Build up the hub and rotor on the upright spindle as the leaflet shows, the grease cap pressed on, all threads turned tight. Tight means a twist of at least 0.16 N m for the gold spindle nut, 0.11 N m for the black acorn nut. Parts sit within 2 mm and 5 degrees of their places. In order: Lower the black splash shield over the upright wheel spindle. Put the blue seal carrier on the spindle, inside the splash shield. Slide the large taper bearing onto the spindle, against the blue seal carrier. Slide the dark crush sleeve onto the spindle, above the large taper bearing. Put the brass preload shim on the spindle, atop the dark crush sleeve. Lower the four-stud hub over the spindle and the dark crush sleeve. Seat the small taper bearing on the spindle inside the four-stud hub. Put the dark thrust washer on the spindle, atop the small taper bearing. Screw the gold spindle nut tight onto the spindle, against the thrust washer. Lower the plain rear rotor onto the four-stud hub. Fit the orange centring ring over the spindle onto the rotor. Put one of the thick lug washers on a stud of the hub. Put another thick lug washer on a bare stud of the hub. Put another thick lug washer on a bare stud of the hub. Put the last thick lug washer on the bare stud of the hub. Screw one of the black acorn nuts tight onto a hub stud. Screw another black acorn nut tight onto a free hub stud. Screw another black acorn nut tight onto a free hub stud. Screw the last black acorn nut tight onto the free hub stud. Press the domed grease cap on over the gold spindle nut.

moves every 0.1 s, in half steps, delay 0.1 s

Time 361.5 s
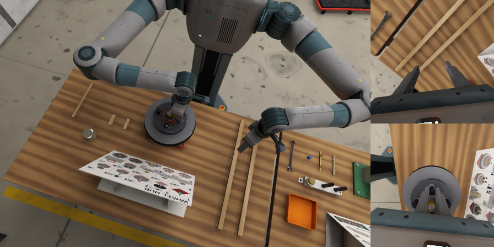C567 R508721349500600500458500409018e426655372 L580720316500600500420500440080e664650334

R500482506
hold
hold
hold
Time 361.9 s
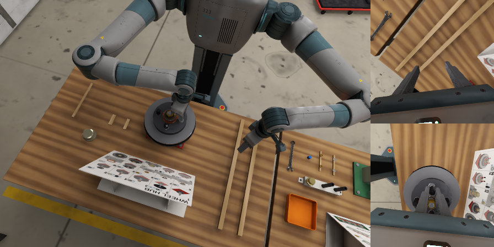C567 R508718349500600500458500409018e426654371 L580719317500600500420500440080e664650334

hold
R499506502
R499512504
R500516506
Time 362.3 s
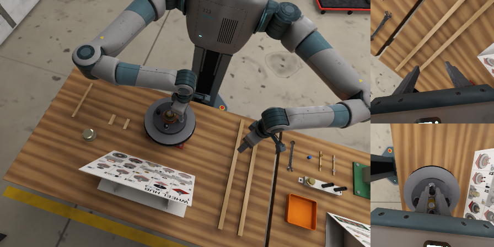C567 R508718349500600500458500409018e426654371 L580720317500600500420500440080e664650334

R499514504
R499514504
R499516502
R499518502
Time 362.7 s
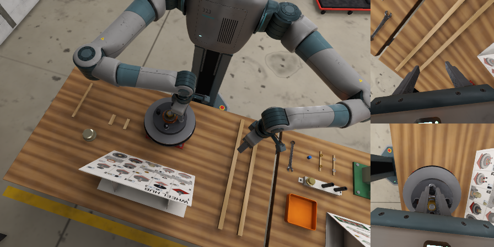C567 R508721349500600500458500409018e426656372 L580720317500600500420500440080e664650334

R499518502
R499514502
hold
hold
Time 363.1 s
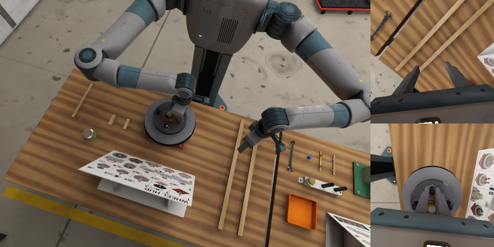C567 R508724349500600500458500409018e426657372 L580720317500600500420500440080e664650334

hold
R498502501
R498502501500508500500
R498502501500546500500
R498502501500592500500
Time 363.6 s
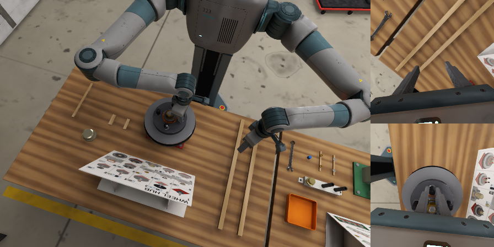C567 R508724349500600500456500410018e426657372 L580720317500600500420500440080e664650334

R498502501500628500500
R498502501500646500500
R498502501500654500500
R498502501500656500500
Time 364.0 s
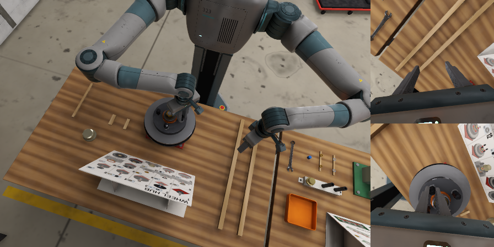C567 R508724349500600500411500454018e426659372 L580720317500600500420500440080e664650334

R498502501500656500500
R498502501500656500500
R498502501500658500500
R498502501500658500500e501518502
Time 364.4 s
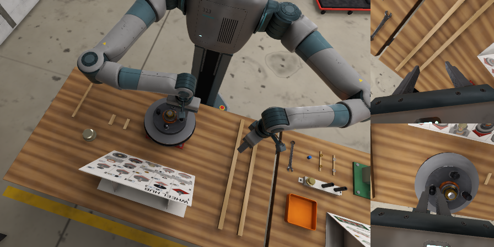C567 R508724349500600500411500545018e427663372 L580720317500600500420500440080e664650334

R498500501500658500500
R498500501500658500500
R498500501500658500500
R498500501500658500500
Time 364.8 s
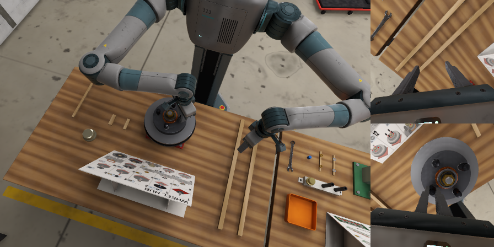C567 R508724349500600500474500597018e427666372 L580720317500600500420500440080e664651334

R498500501500656500500
R498500501500656500500
R498500501500656500500
R498500501500658500500
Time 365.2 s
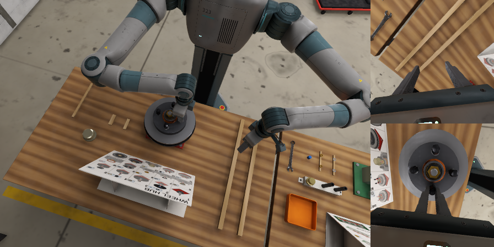C567 R508724349500600500554500584018e428669373 L580720317500600500420500440080e664650334

R498500501500658500500
R498500501500658500500e503520503
R498500501500658500500
R498500501500658500500
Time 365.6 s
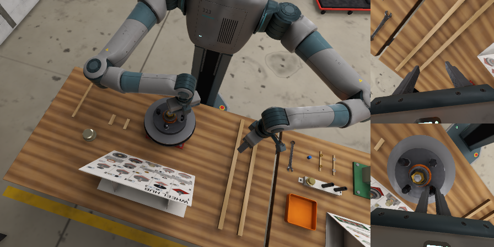C567 R508724349500600500599500516018e429672373 L580720317500600500420500440080e664651334

R498500501500658500500
R498500501500658500500
R498500501500656500500
R498500501500656500500
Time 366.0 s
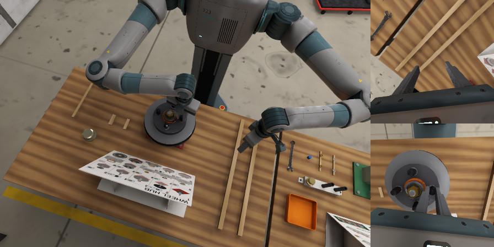C567 R508724349500600500578500437018e429676374 L580720317500600500420500440080e664651334

R498500501500658500500
R498500501500650500500
R498500501500612500500
hold
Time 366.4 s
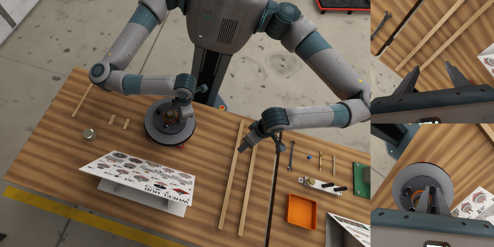C567 R508724349500600500511500401018e431681375 L580720317500600500420500440080e664651334

hold
hold
hold
hold
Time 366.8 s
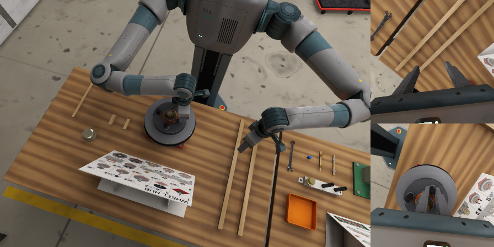C567 R508724349500600500499500400018e431681375 L580720317500600500420500440080e664651334

R498500501500502500510
hold
hold
hold
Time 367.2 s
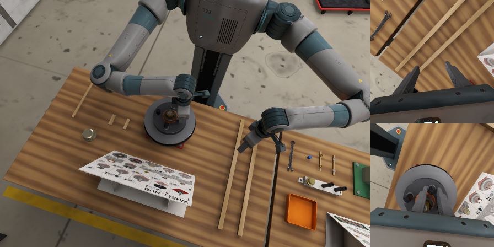C567 R508724349500600500498500400028e431682375 L580720317500600500420500440080e664651334

R499498504498492501500e495484497
R501496504498454501500e479438492
R499498504500412500500e476414488
R499496502500378500500
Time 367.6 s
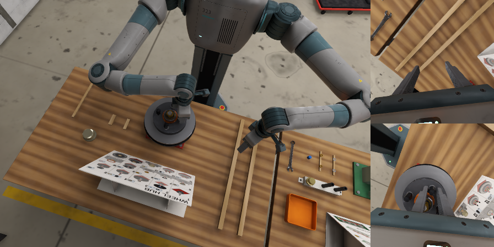C567 R508724349500600500510500401028e430679374 L580720317500600500420500440080e664651334

R497498503500362500500
R497498503500354500500
R497498503500352500500
R499498502500350500500
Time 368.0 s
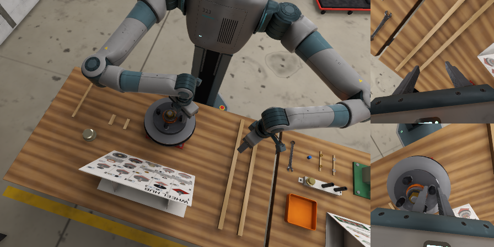C567 R508724349500600500574500432028e428669373 L580720317500600500420500440080e664650334

R499498502500350500500
R499498502500350500500
R499498502500350500500e497476497
R499498502500350500500
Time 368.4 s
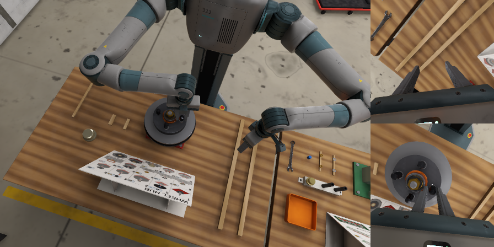C567 R508724349500600500600500507028e427666372 L580720317500600500420500440080e664650334

R499498502500350500500
R499498504502352499500
R499498504502352499500
R499498502500350500500
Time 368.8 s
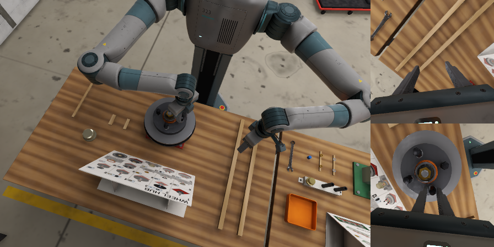C567 R508724349500600500565500576028e427663372 L580720317500600500420500440080e664651334

R499498502500350500500
R499498502500350500500
R499498502500350500500
R499498502500350500500e499480498
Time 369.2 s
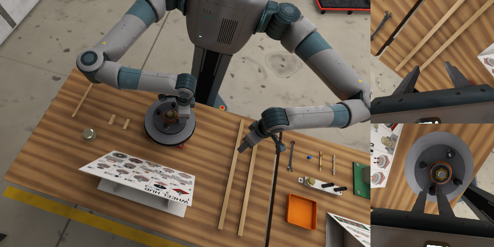C567 R508724349499600500480500598028e427660372 L580720317500600500420500440080e664651334

R499498502500350500500
R499498502500350500500
R499498502502350499500
R499498502500352500500
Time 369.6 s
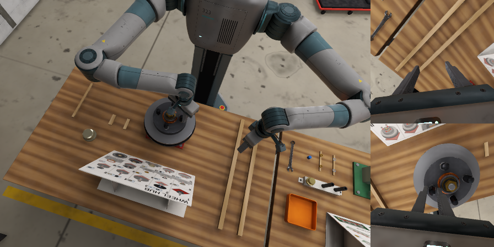C567 R508724349500600500415500553028e426657372 L580720317500600500420500440080e664651334

R499498502500352500500
R499498502500350500500
R499498502500358500500
R499498502500394500500
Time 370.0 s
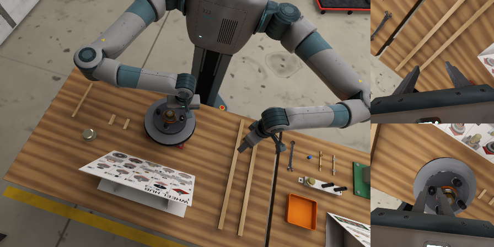C567 R508724349500600500403500476028e426656371 L580720317500600500420500440080e664651334

hold
hold
R499498502500490500472
hold
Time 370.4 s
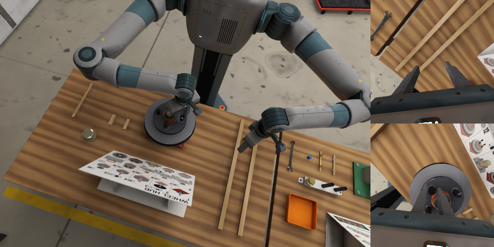C567 R508724349500600500413500452028e426655371 L580720317500600500420500440080e664651334

hold
hold
R499498502500508500500
R499498502500546500500e500500500
R499498502500590500500
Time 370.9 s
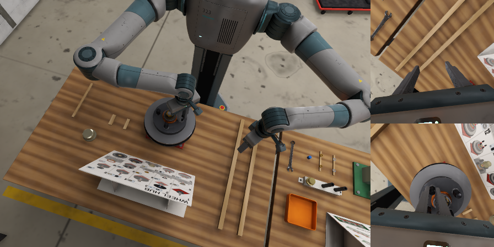C567 R508724349500600500413500451018e426655371 L580720317500600500420500440080e664651334

R499498502500624500500
R499498502500640500500
R499498502500646500500
R499498502500648500500e502508499
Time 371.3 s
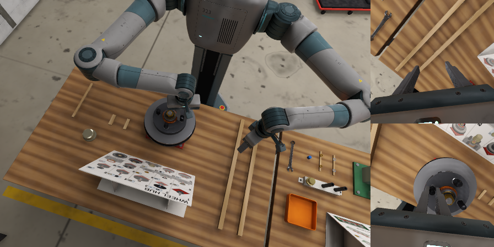C567 R508724349500600500401500514018e426657372 L580720317500600500420500440080e664651334

R499498502500648500500
R499498502500650500500
R499498502500650500500
R499498502500650500500
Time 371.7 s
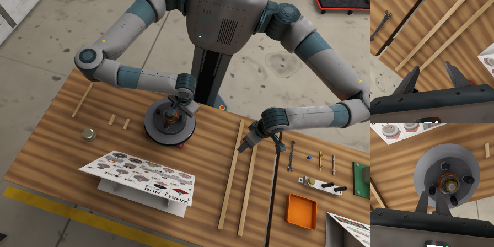C567 R508724349500600500441500581018e426659372 L580720317500600500420500440080e664651334

R499498502500650500500
R499498502500650500500
R499498502500650500500
R499498502500650500500
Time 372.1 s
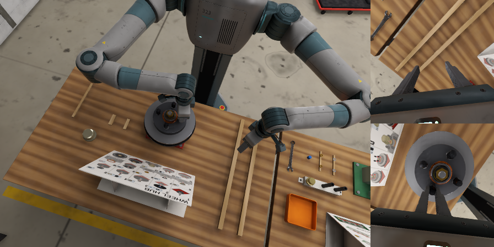C567 R508724349500600500517500598018e427661372 L580720317500600500420500440080e664651334

R499498502500650500500
R499498502500650500500
R499498502500650500500
R499498502500650500500e502510501
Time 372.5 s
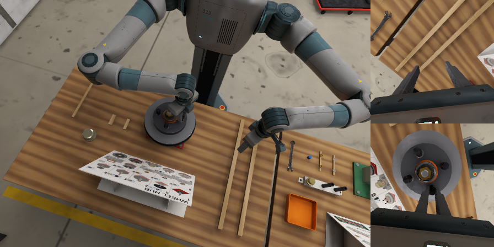C567 R508724349500600500583500556018e427664372 L580720317500600500420500440080e664651334

R499498502500650500500
R499498502500650500500
R498498501500650500500
R498498501500650500500
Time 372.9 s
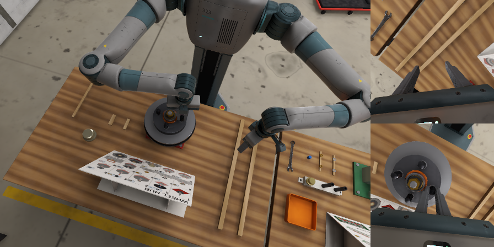C567 R508724349500600500598500478018e427666373 L580720317500600500420500440080e664651334

R498498501500650500500
R498498501500650500500
R498498501500648500500
R499498502500642500500
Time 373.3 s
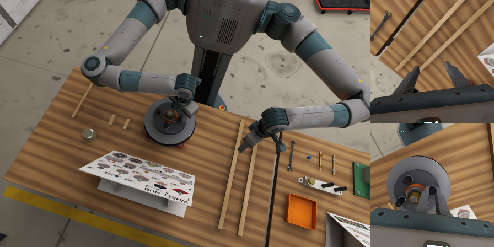C567 R508724349500600500552500415018e428670373 L580720317500600500420500440080e664651334

R499498502500604500500
R499498502500562500500
hold
hold
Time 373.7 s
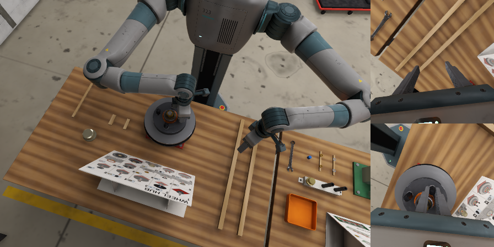C567 R508724349500600500503500400018e428672373 L580720317500600500420500440080e664651334

hold
hold
R499498502500500500510
hold
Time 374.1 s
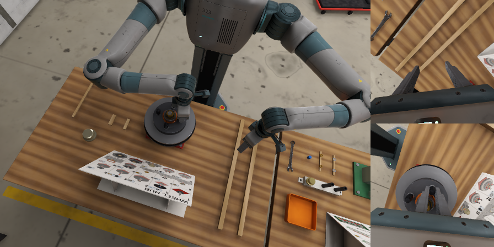C567 R508724349500600500499500400021e428672373 L580720317500600500420500440080e664651334

hold
hold
R499498502500492500500
R499498502500456500500
R499498502500412500500e494484500
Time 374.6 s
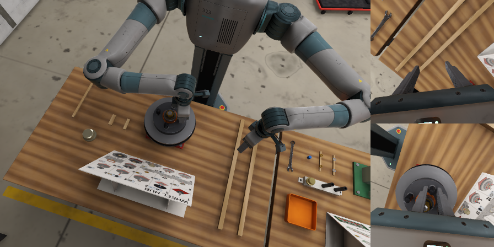C567 R508724349500600500501500400028e428672373 L580720317500600500420500440080e664651334

R499498502500378500500
R499498502500360500500
R499500502500354500500
R499498502499352498500
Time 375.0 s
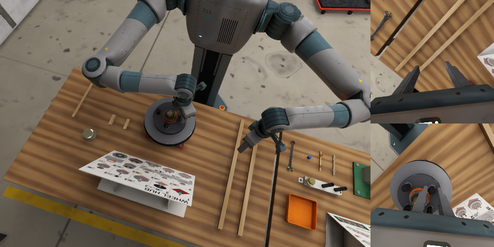C567 R508724349500600501559501419028e428669373 L580720317500600500420500440080e664650334

R499498502499350498500
R499498502499350498500
R499498502500350500500e495476497
R499498502500350500500
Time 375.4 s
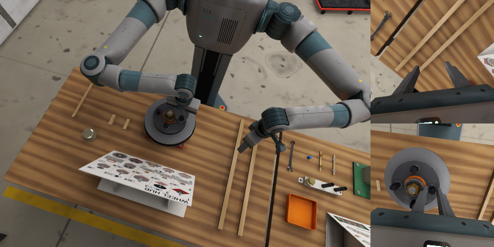C567 R508724349500600500597500477028e427667373 L580720317500600500420500440080e664650334

R499498502500350500500
R499498504500350500500
R499498504499352498500
R499498502499352498500
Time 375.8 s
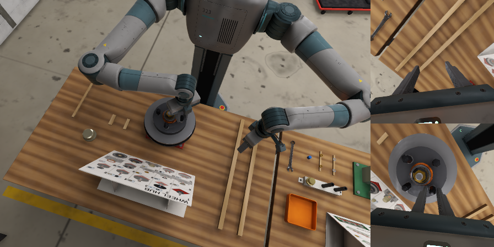C567 R508724349500600500578500562028e427663372 L580720317500600500420500440080e664650334

R499498502500350500500
R499498502500350500500
R499498502500350500500
R499498502500350500500e498480499
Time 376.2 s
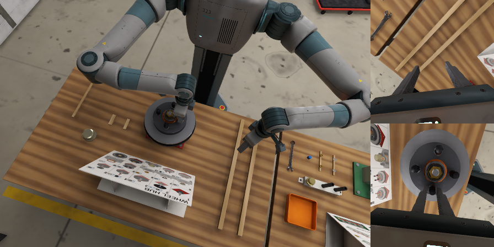C567 R508724349500600500520500598028e427661372 L580720317500600500420500440080e664650334

R499498502500350500500
R499496502500350500500
R499498502500350500500
R499498502500350500500
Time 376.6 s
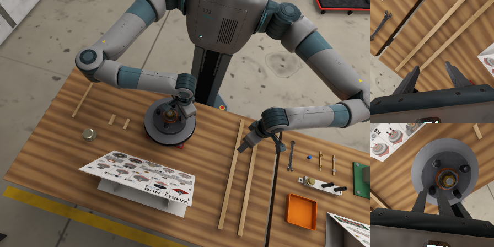C567 R508724349500600500435500576028e427658372 L580720317500600500420500440080e664650334

R499498502500352500500
R499498502500352500500
R499498502500350500500
R499498502500358500500
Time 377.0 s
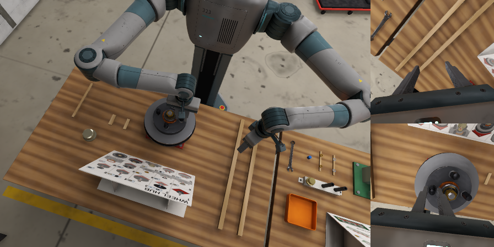C567 R508724349500600500400500506028e426656371 L580720317500600500420500440080e664650334

R499498502500394500500
hold
hold
R499498502500492500472
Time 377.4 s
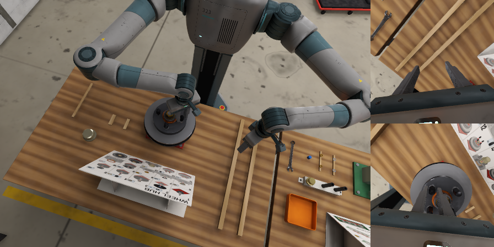C567 R508724349500600500412500453028e426655371 L580720317500600500420500440080e664650334

hold
hold
hold
R497498503500506500500
R499498502500544500500e498500501
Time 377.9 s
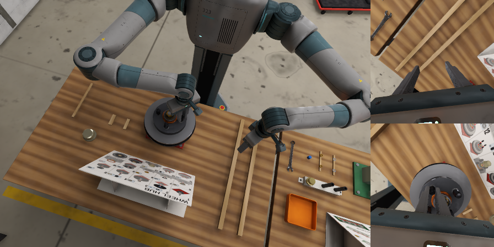C567 R508724349500600500413500452018e426655371 L581720317500600500420500440080e664650334

R499498502500586500500
R499498502500620500500
R499498502500636500500
R499498502500642500500
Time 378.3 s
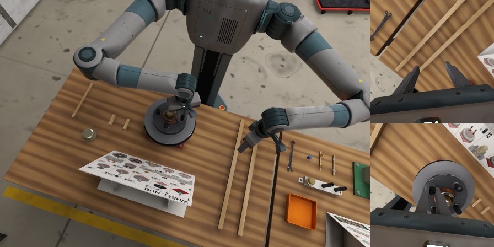C567 R508724349500600500400500493018e426656372 L580720317500600500420500440080e664651334

R499498502500646500500e502508499
R499498502500646500500
R499498502500648500500
R499498502500646500500
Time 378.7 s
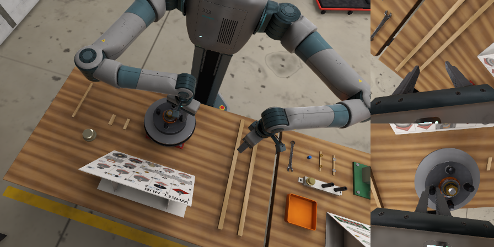C567 R508724349500600500424500565018e426658372 L580720317500600500420500440080e664651334

R499498502500646500500
R499498502500646500500
R499498502500648500500
R499498502500648500500
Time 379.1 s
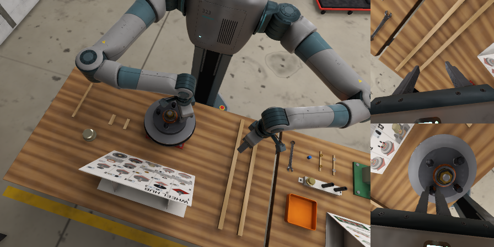C567 R508724349500600500493500600018e427660372 L580720317500600500420500440080e664651334

R499498502500648500500
R499498502500646500500
R499498502500646500500
R499498502500646500500e504510501
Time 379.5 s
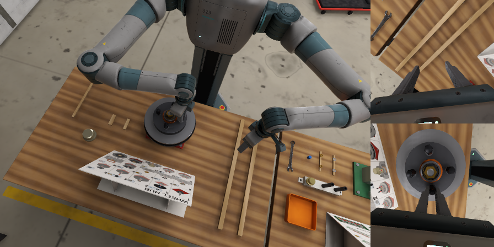C567 R508724349500600500566500575018e427663372 L580720317500600500420500440080e664651334

R499498502500646500500
R498498501500648500500
R498498501500648500500
R498498501500648500500
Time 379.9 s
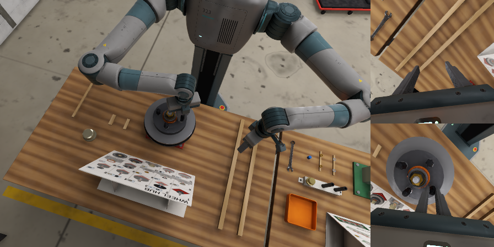C567 R508724349500600500599500516018e427664372 L580720317500600500420500440080e664651334

R498498501500646500500
R498498501500646500500
R498498501500646500500
R498498501500646500500
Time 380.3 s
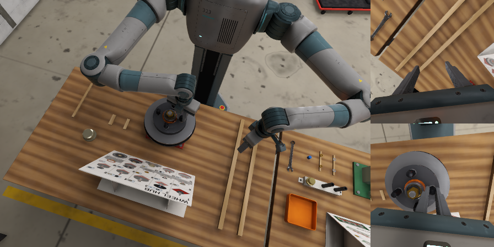C567 R508724349500600500575500433018e428669373 L580720317500600500420500440080e664651334

R498498501500640500500
R498498501500604500500e502510501
hold
hold
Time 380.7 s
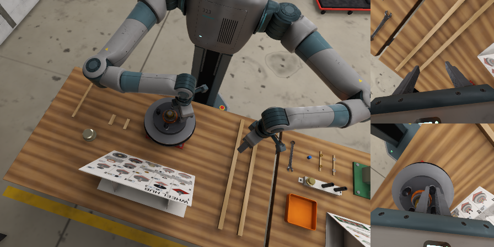C567 R508724349500600500516500401018e428671373 L580720317500600500420500440080e664650334

hold
hold
hold
R497498503500500500510
